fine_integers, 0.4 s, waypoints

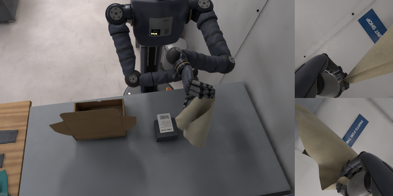R 557 71 270, 70 -72 -1, 72 69 7, 12, tips 16 32 124, 21 58 125, 4 60 125, -13 61 121, -28 60 109. L 626 90 524, 60 80 5, -79 60 -9, 0, tips 13 -41 124, 21 -49 125, 5 -50 125, -12 -47 121, -28 -49 110. Base. Camera 986 -214 1196, -49 9 -87, 14 99 3
55699,7125,26990,6760,14567,-5724,1245,1555,3160,12410,2064,5823,12526,413,5987,12510,-1265,6057,12137,-2809,6018,10924,62577,8999,52426,-7552,13592,6673,0,1255,-4063,12414,2141,-4856,12511,534,-4967,12521,-1221,-4682,12130,-2795,-4921,10951,0,0,0

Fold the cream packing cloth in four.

55531,7314,26984,6764,14569,-5726,0,1514,3781,12412,2065,5026,12541,412,5162,12517,-1267,5226,12142,-2745,5210,10929,62573,9000,52437,-7549,13589,6677,0,1971,-7447,10653,1853,-2843,11536,488,-4000,12041,-1221,-4677,12131,-2787,-4918,10951,-2,0,3
